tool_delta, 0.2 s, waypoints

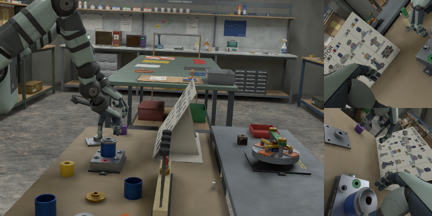R -173 387 1321, 0 100 -1, 65 1 76, 61, tips 13 1 105, 20 75 105, 5 75 105, -8 34 55. L -178 359 1512, 0 100 0, -100 0 7, 70, tips 12 2 104, 20 -80 105, 6 -80 105, -9 -34 55. Base. Camera 502, 1 21 98, 100 -4 0

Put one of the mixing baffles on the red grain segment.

R500498500500500500482t500511500i500489500m500489500r500500500 L500500500500500500500t500500500i500500500m500500500r500500500 B500500500
